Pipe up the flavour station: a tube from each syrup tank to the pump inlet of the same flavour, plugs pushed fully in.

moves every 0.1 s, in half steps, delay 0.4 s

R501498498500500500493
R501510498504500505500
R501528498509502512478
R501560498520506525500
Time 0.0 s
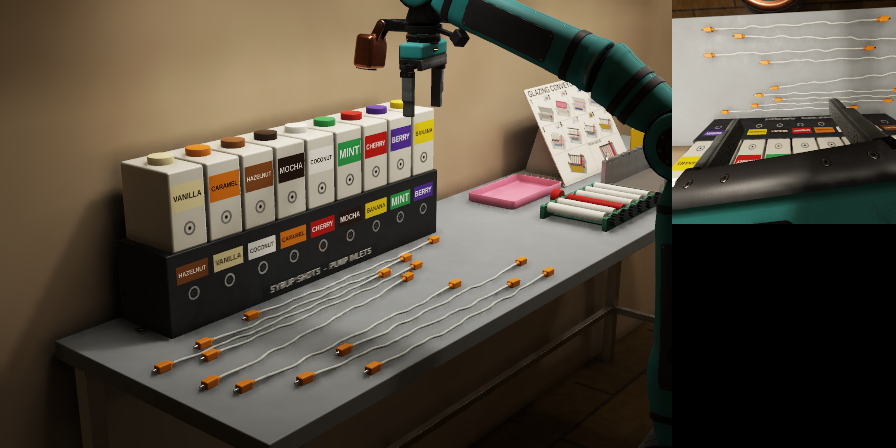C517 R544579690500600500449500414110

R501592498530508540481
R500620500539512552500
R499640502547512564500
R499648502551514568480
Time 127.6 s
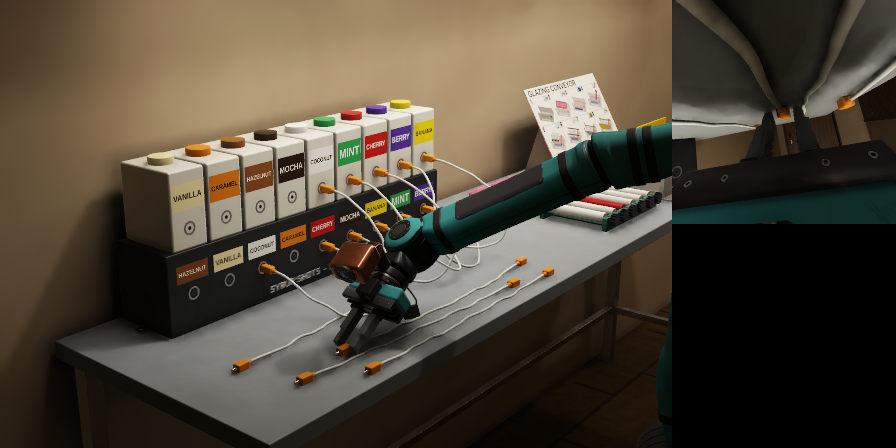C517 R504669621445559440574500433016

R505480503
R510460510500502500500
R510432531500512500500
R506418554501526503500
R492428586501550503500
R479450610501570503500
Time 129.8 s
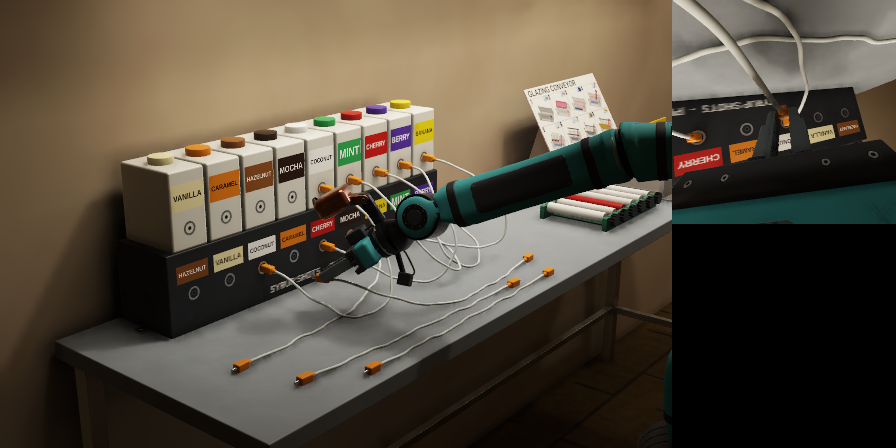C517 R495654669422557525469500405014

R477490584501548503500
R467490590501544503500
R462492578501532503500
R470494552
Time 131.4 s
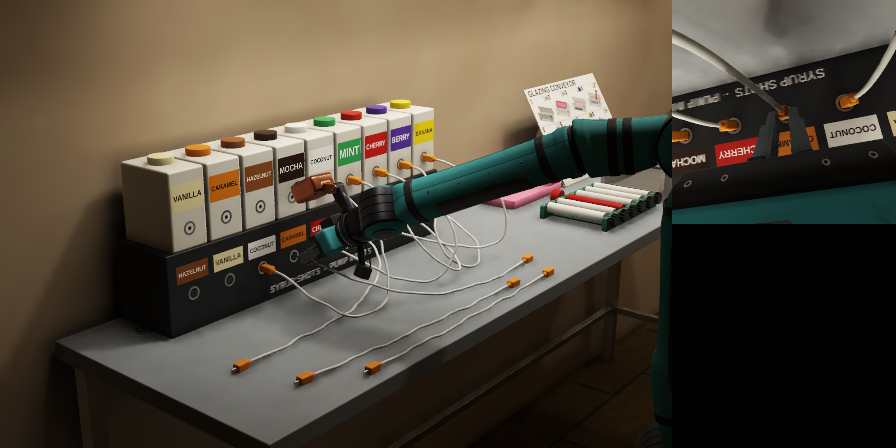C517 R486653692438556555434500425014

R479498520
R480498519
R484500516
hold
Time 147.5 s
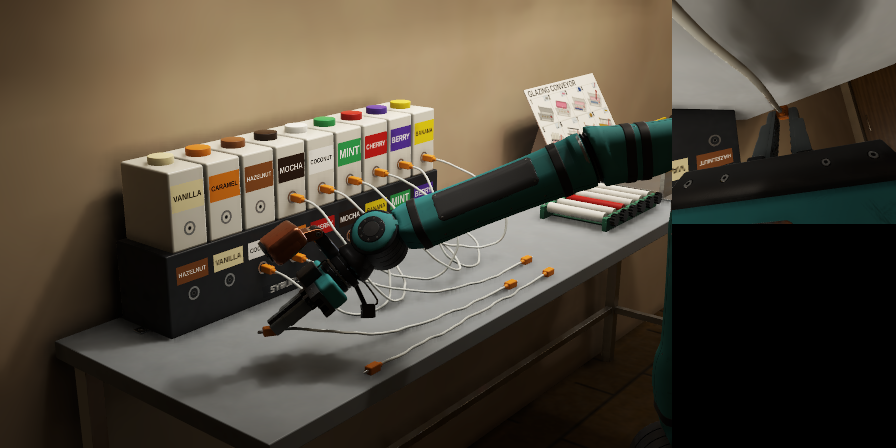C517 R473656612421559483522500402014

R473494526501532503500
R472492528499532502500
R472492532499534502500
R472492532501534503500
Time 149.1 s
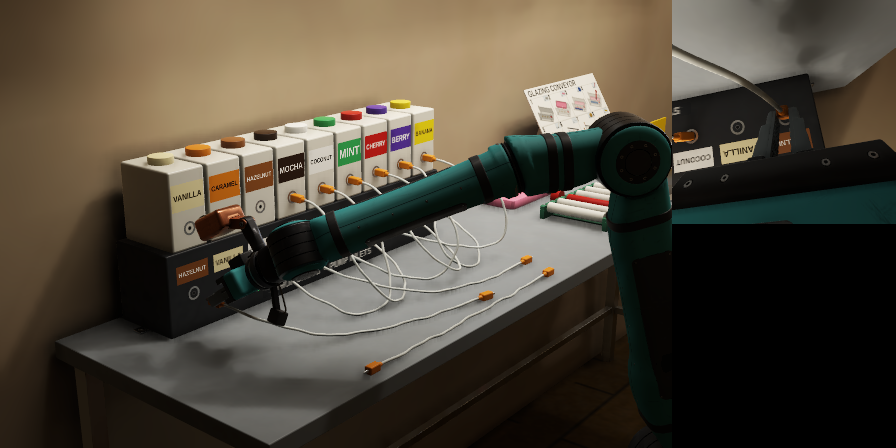C517 R446653639436556552437500423014

hold
R495498509
R488500514
R481500521
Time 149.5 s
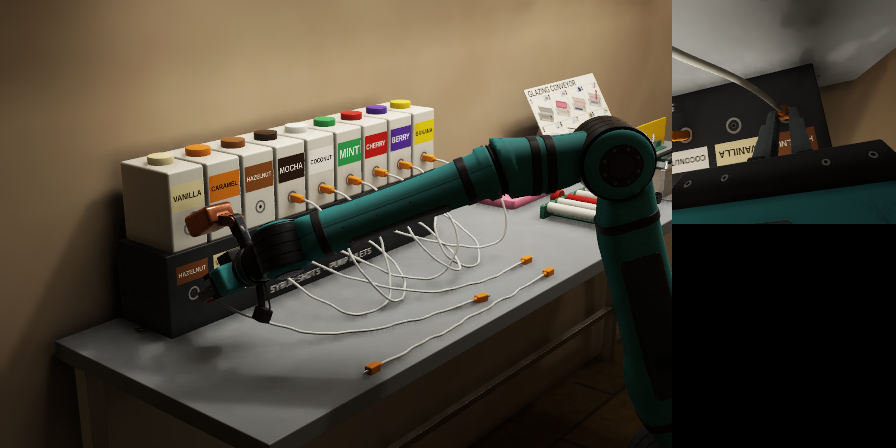C517 R442653642438555555434500425014

R478498522
R480496523
R478498522
R478498522
R479498520
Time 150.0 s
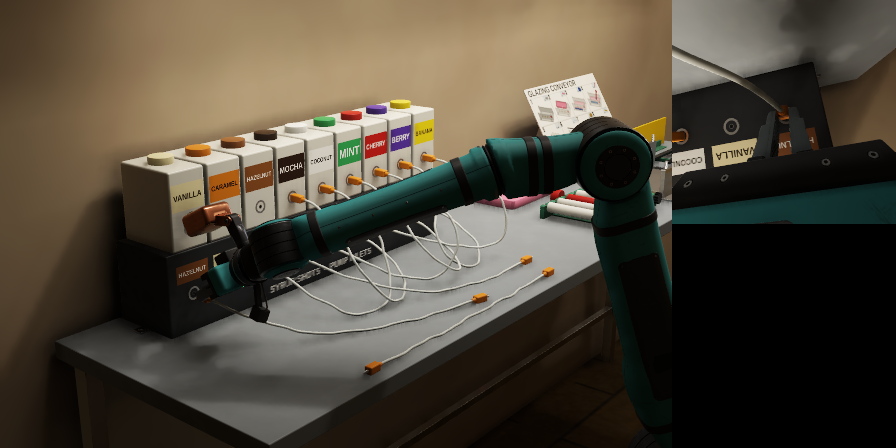C517 R441653643438556555434500425014

R484498516501500503500
hold
hold
R488500514
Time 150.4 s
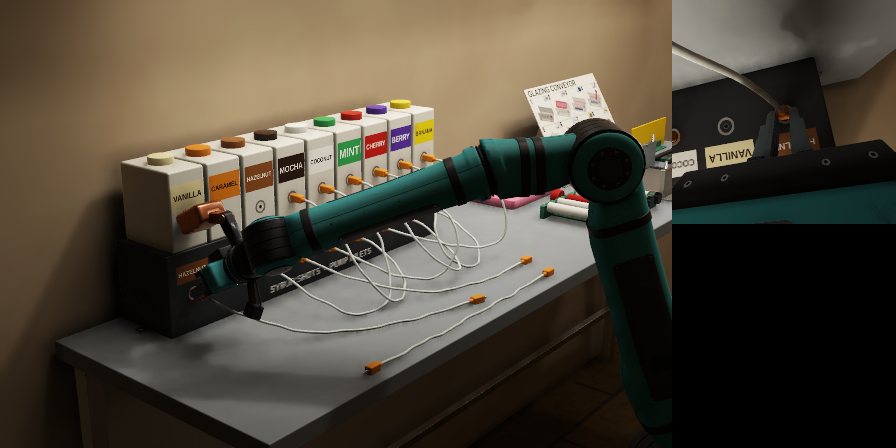C517 R438653645439557555434500425014

hold
hold
R497500505
R505500499
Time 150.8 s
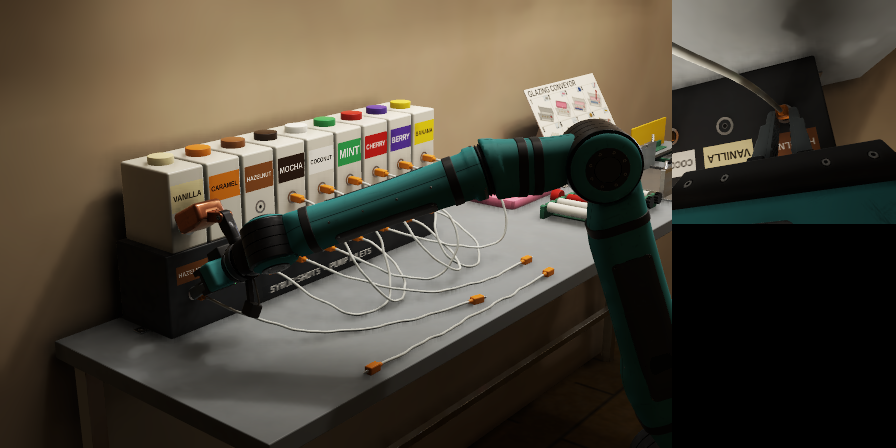C517 R438653646439557555434500425014

R506500497
hold
hold
hold
R503500502501500498511
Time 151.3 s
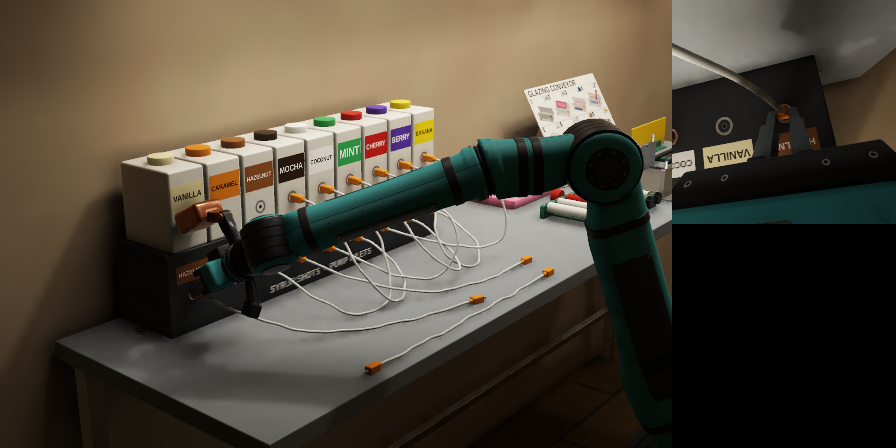C517 R438653646438556555434500425014

R503496502
R508480498
R514454492
R522416482
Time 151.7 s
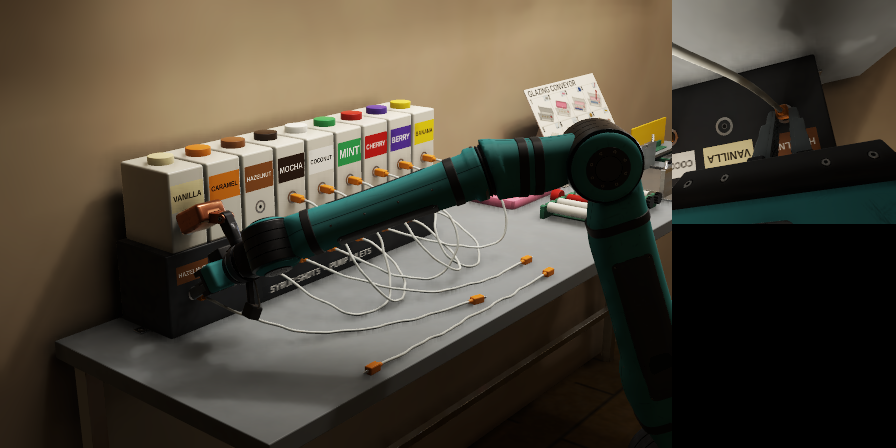C517 R438653646437555555434500425014

R533384479497502501500
R559370481497512501500
R593374491496522500500
R632414507493540500500
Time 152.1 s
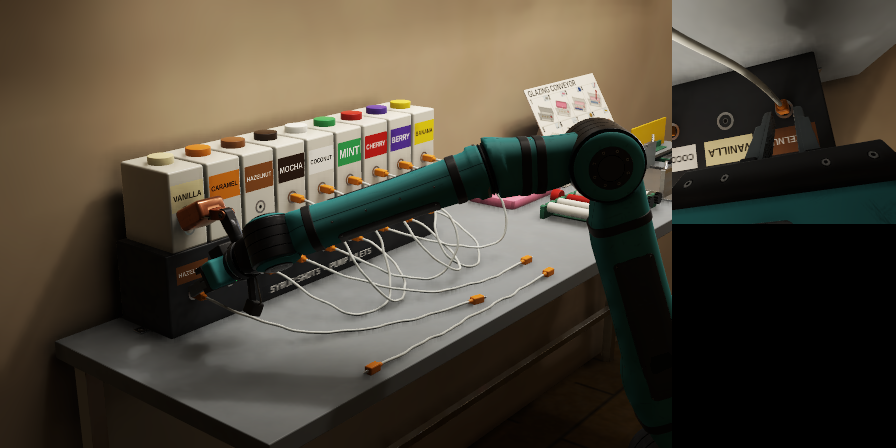C517 R439648645438556555434501425025

R662456524490554501500
R683492535488564500500
R691512540488570500500
R696518541488574500500
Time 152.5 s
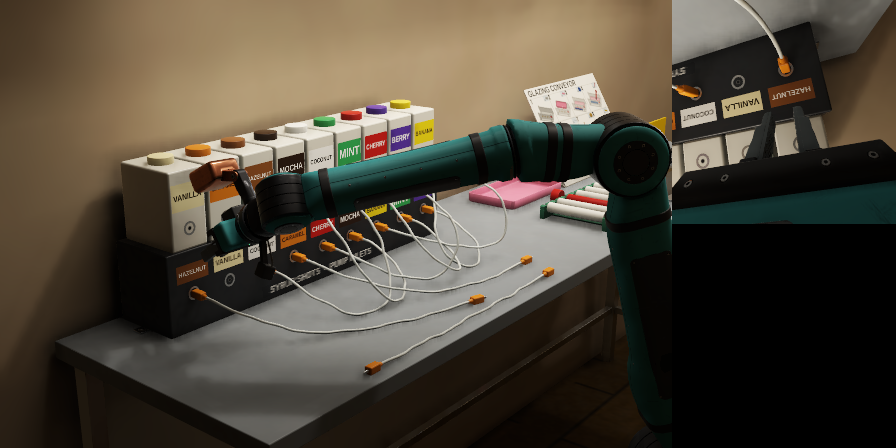C517 R448631643442556558429499430025

R697522542487578499500
R698522540487580499500
R699522538488580498500
R699522535488580498500
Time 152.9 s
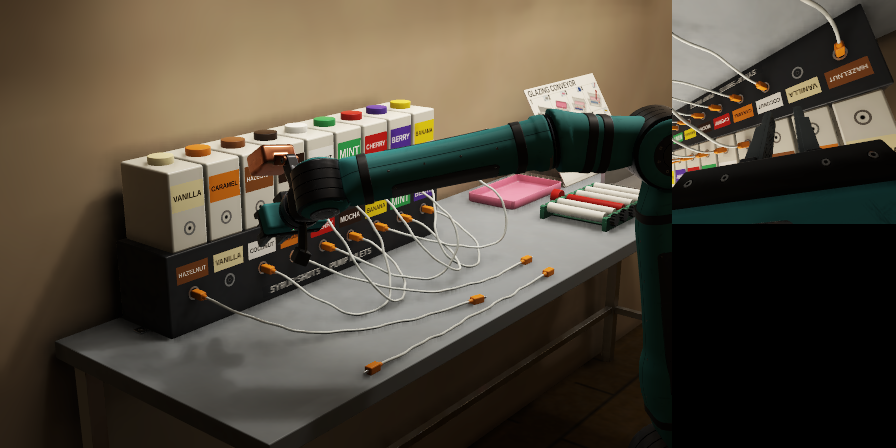C517 R475629648462560570410495456025

R698522533488580498500
R698522533485580498500
R697522530485580498500
R695522529485578498500
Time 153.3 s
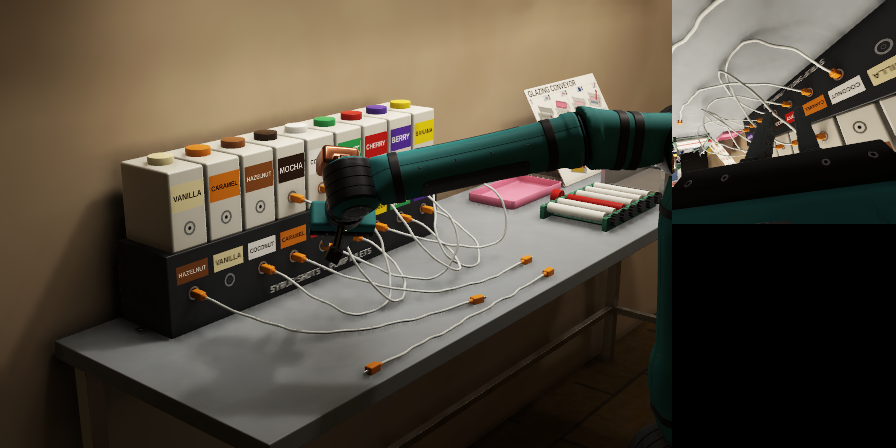C517 R505633655492565575400493496025

R694522528488576498503
R692524527488574498500
R681532530488570498500
R631556541491556499500
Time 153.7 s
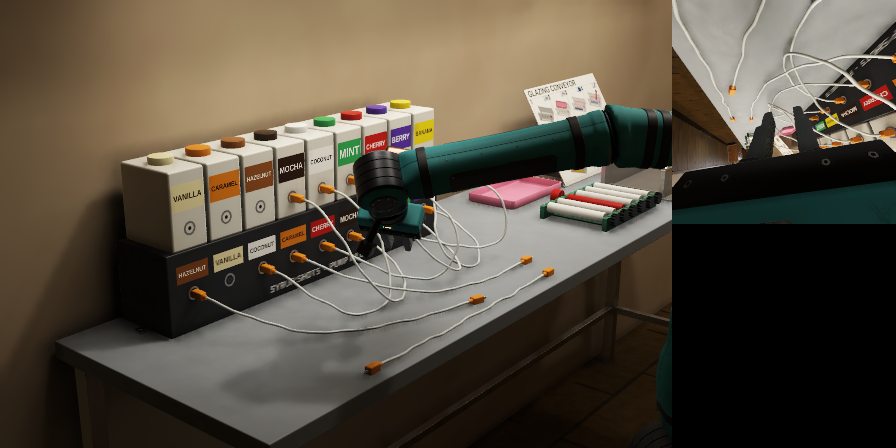C517 R534636660522571567407494537025

R572580551494540499500
R520584550
R495572541
R491544525
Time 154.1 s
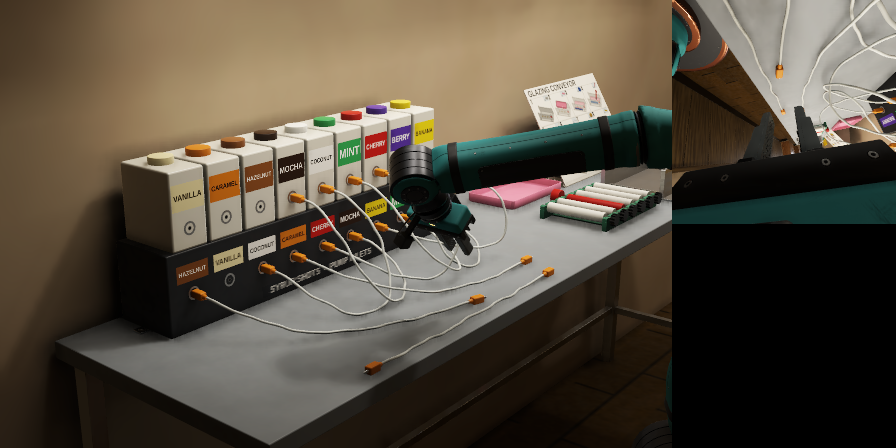C517 R563640665544575549428498569028

hold
R500506504
hold
hold
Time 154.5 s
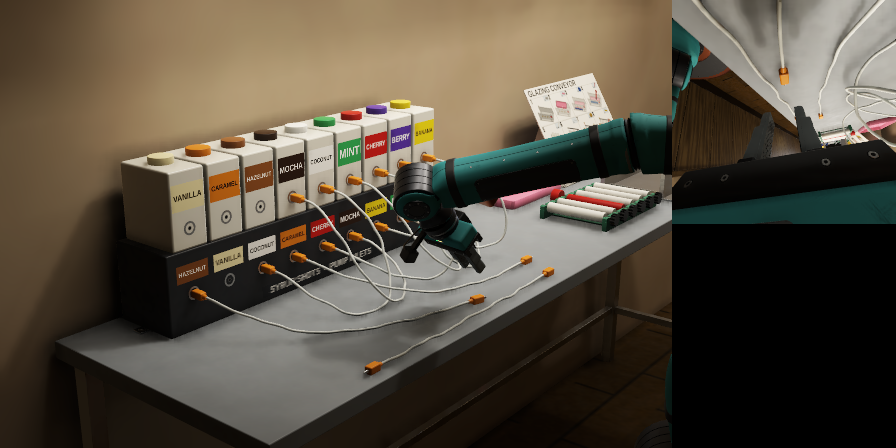C517 R567652672551576541437500578028

hold
R504516505
R509534508
R517558514
R520572518
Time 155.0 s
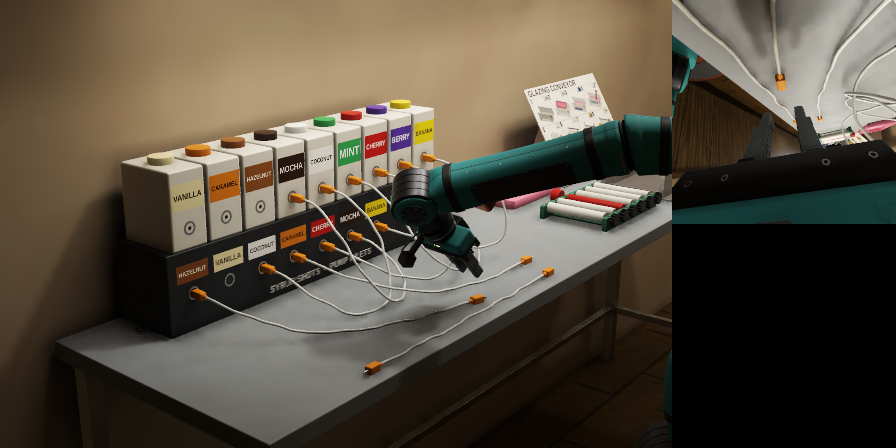C517 R567654673551576541437500578028

R521572516
R517560514
R512540507
hold
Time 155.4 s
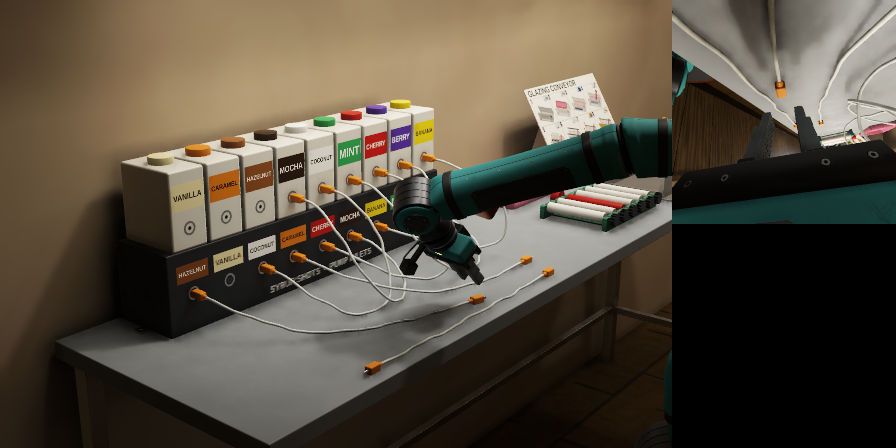C517 R569661675551575541438500578028

R504506500
R503500499500500500472
hold
hold
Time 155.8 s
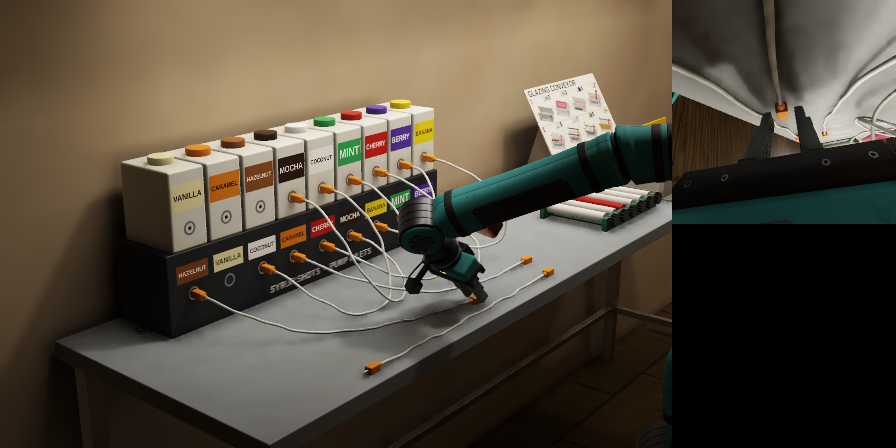C517 R570669677551575541437500578028

hold
hold
hold
R498480496
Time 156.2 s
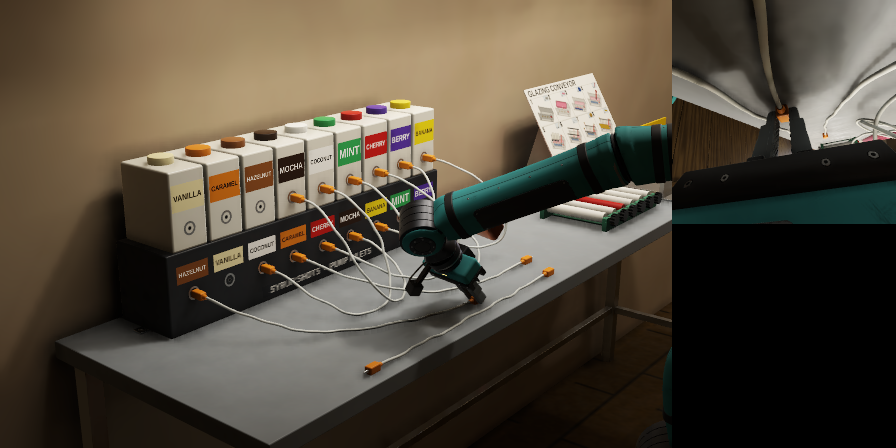C517 R571670677551575541437500578014

R491460492500498500500
R476428486500492500500
R457406482500484500500
R427394479500462500500
R397394478500440500500
R378398476500422500500
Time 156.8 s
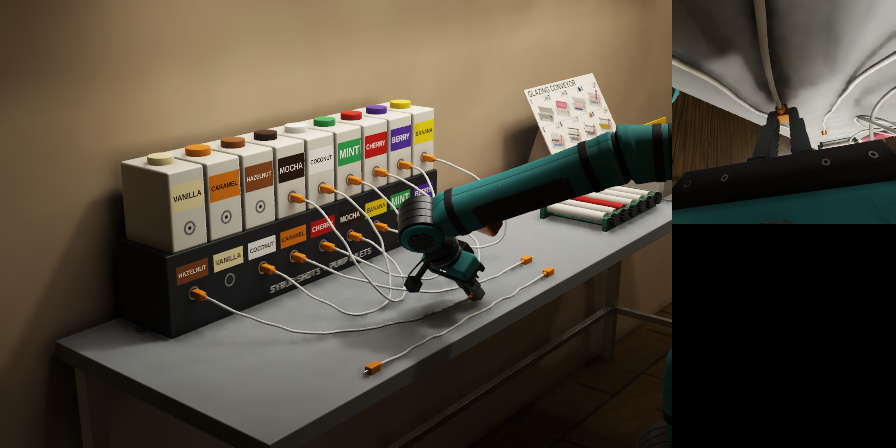C517 R569665676551575542437500577014

R367402475502414501500
R363404474502408501500
R364406473501406503500
R364406473501406503500
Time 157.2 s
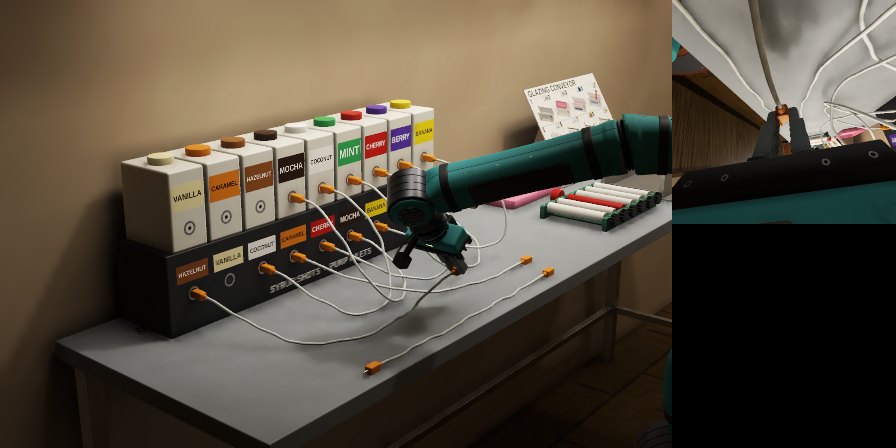C517 R558651673542575551422501563014

R365408471501406503500
R364408468501406503500
R362408467501406503500
R360406466501406503500
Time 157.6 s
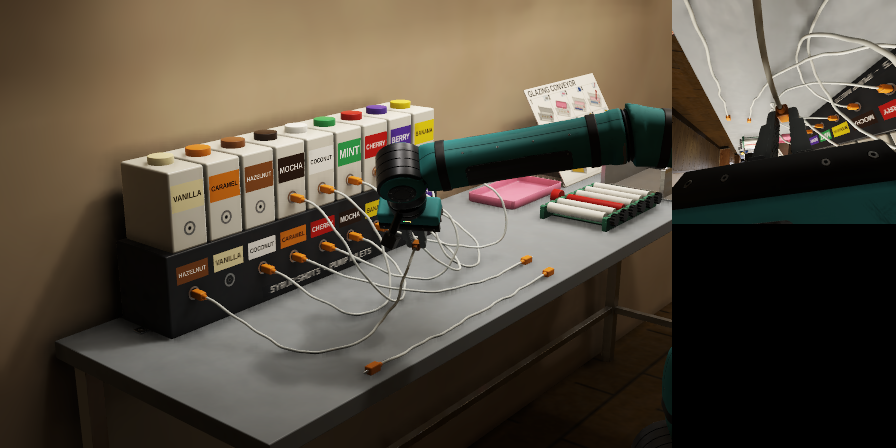C517 R535635668510576565401501514014

R359408468501406503500
R354424481501414503500
R354446502501426503500
R361484529501448503500
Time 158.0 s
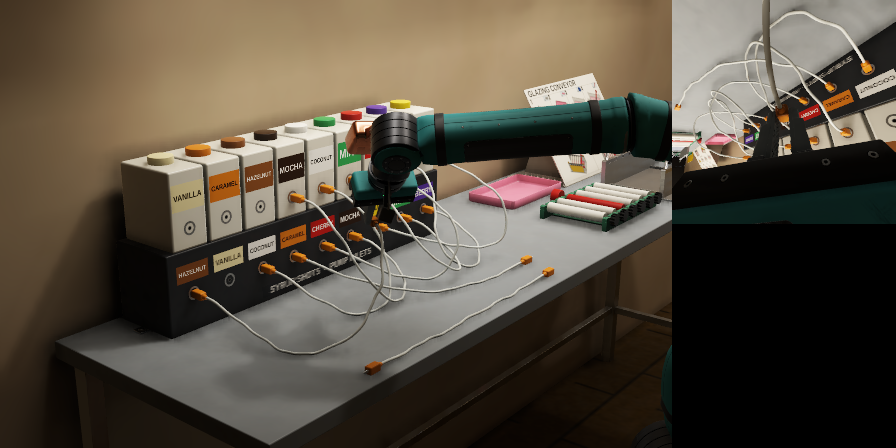C517 R513621663478576561406501465014

R376514551500466504500
R395538567
R411548571
R429546563
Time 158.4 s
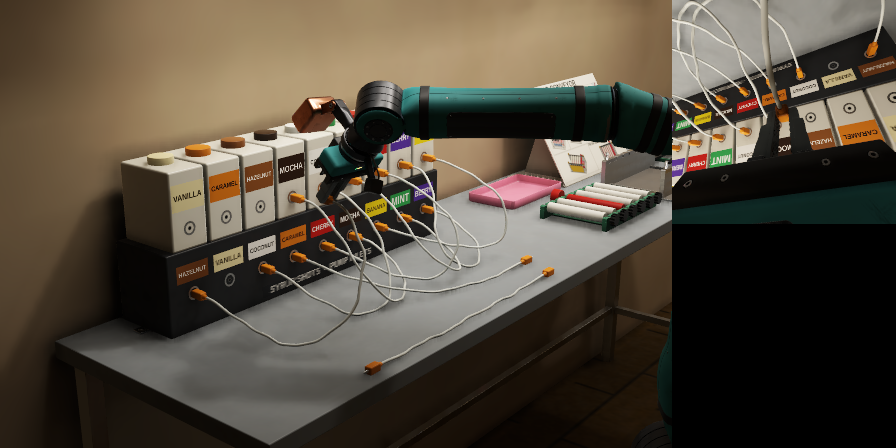C517 R494612661457576549426501433014

R449536549
R471522530
R487510515
hold
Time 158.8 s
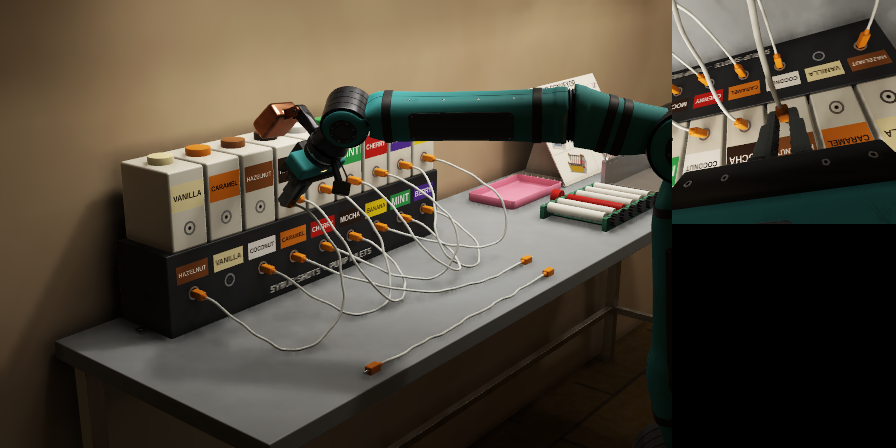C517 R475619671451576544433500425014

hold
hold
hold
R496498507
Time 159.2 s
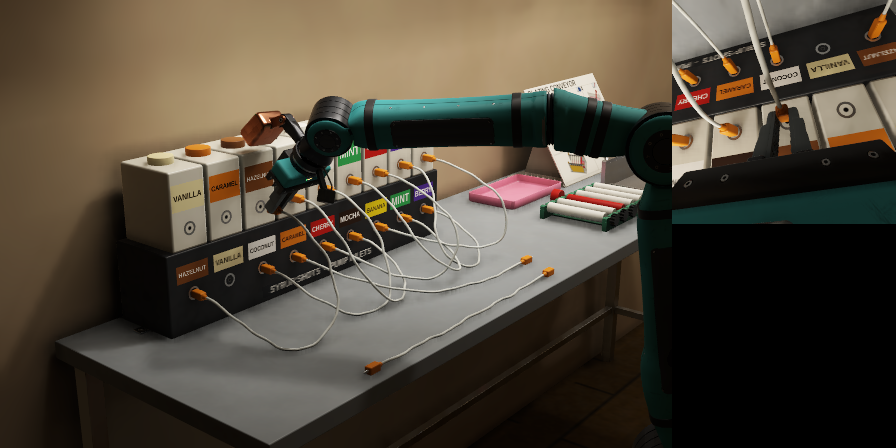C517 R471622675451575544433500425014

R490498513
R482498520
R481498521
R478498522
R481496521
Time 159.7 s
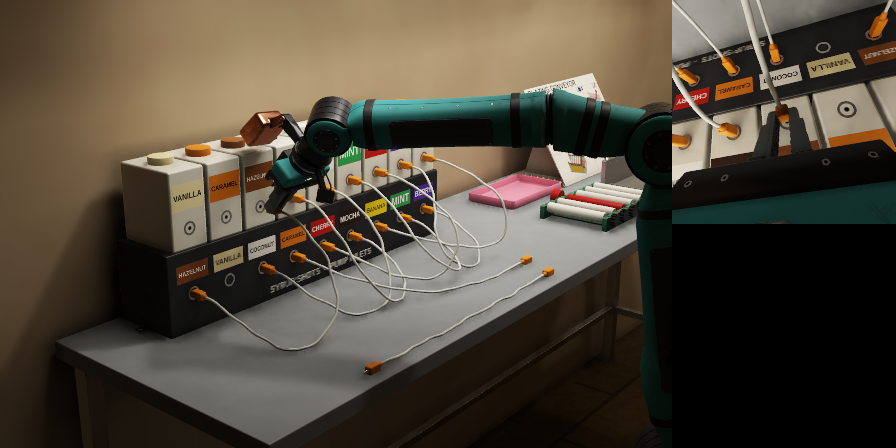C517 R471622675451575544433500425014

R481498521
R482498520
hold
hold
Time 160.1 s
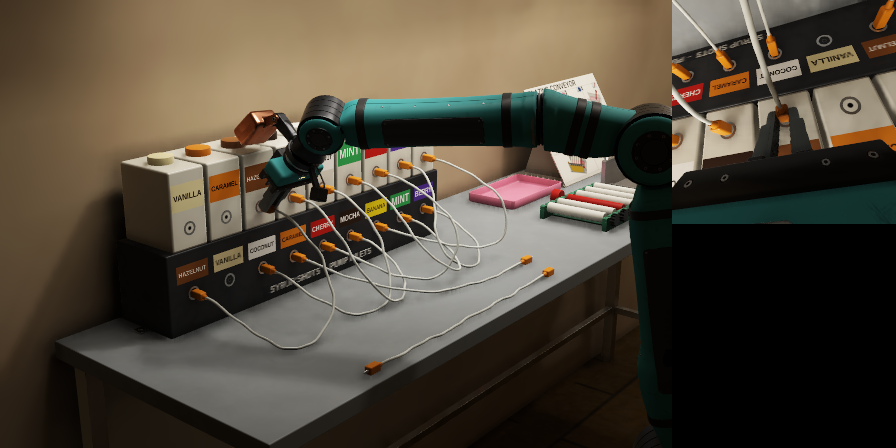C517 R468622678451576543433500425014

hold
R489498512
hold
hold
